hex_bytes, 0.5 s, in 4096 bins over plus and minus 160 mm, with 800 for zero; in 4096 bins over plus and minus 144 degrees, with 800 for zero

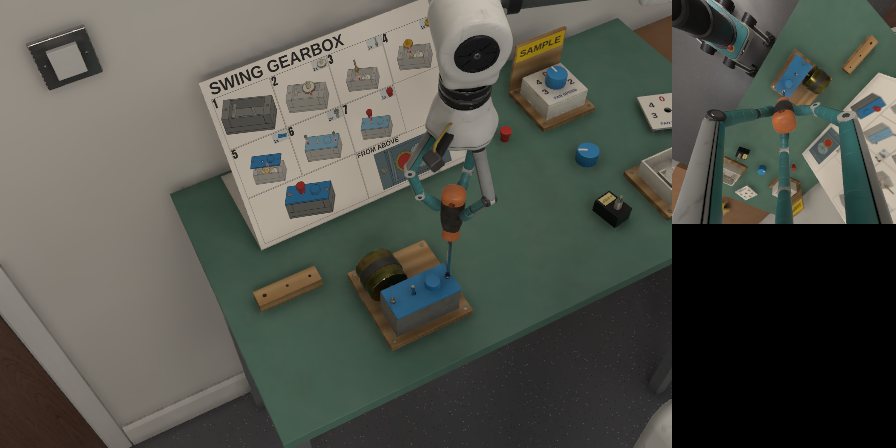R 103 811 652, 0 100 2, -51 -2 86, 25, tips 0 -21 198, 18 11 199, -11 7 197. Base. Camera 1055, -6 79 61, 100 7 0

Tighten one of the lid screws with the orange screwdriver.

7FC7BF8078087F6B2AF19800800800800800800800800800800800800
